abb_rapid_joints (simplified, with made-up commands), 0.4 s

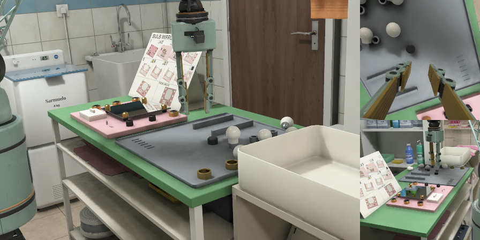R joints 46 31 108 1 42 -107, 534 -506 113, 0 2 -100, -87 49 1, 47. Torso joints 51. Base. Camera -170 -1557 430, 50 82 -27, 84 -54 -7
MoveAbsJ [45.5,30.8,107.6,1.2,42.1,-107.0], v10, fine, tool0;
g_MoveTo 46.9;
Set_torso [50.6];
Set_base [0.0,0.0,0.0];

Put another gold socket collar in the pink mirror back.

MoveAbsJ [51.5,34.5,100.1,-0.3,45.6,-117.9], v300, fine, tool0;
Set_base [0.0,0.1,0.0];
